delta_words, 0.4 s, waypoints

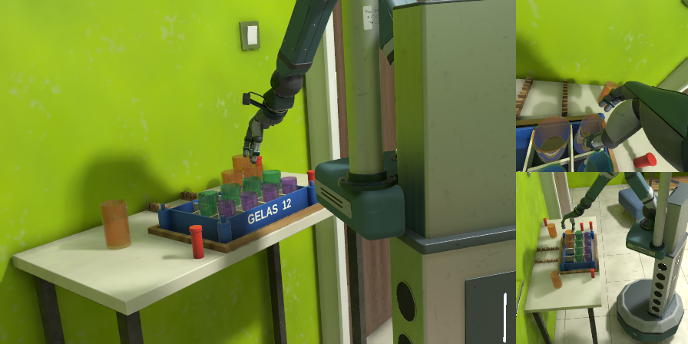R -42 278 1430, -32 95 -6, -20 -1 98, 63, tips 15 8 124, 22 86 126, 4 86 126. Base. Camera 411, -2 22 98, 100 8 0

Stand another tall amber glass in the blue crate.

R left 7 up 16 away 35 tipaway 3 ccw 10 tipright 8 open 4t500497500i500502500m500502500 B500500500
